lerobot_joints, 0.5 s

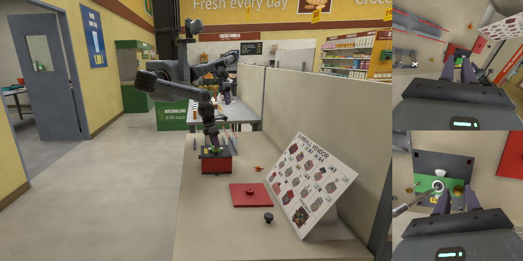R joints 104 62 -119 117 -57 -4 -83, 453 -280 170, 19 18 -97, 71 -71 0, 36. L joints 116 44 -101 137 -56 -7 46, 407 52 342, 37 -43 -82, 53 -63 57, 20. Torso joints 422. Base. Camera 885 -1326 631, -44 84 -32, 89 46 -3
{"right_j1.pos": 104.3, "right_j2.pos": 62.3, "right_j3.pos": -119.5, "right_j4.pos": 117.5, "right_j5.pos": -57.2, "right_j6.pos": -3.9, "right_j7.pos": -82.6, "right_grip.pos": 39, "left_j1.pos": 115.9, "left_j2.pos": 43.6, "left_j3.pos": -101.5, "left_j4.pos": 137.1, "left_j5.pos": -56.1, "left_j6.pos": -7.1, "left_j7.pos": 45.8, "left_grip.pos": 22, "t1.pos": 421.8, "forward.pos": 0.0, "left.pos": 0.0, "turn_left.pos": 0.0}

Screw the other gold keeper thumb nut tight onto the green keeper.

{"right_j1.pos": 106.8, "right_j2.pos": 62.2, "right_j3.pos": -118.9, "right_j4.pos": 134.0, "right_j5.pos": -65.6, "right_j6.pos": -9.3, "right_j7.pos": -60.8, "right_grip.pos": 49, "left_j1.pos": 115.9, "left_j2.pos": 43.5, "left_j3.pos": -101.5, "left_j4.pos": 137.1, "left_j5.pos": -56.2, "left_j6.pos": -7.1, "left_j7.pos": 45.8, "left_grip.pos": 22, "t1.pos": 421.8, "forward.pos": -0.1, "left.pos": -0.1, "turn_left.pos": 0.0}
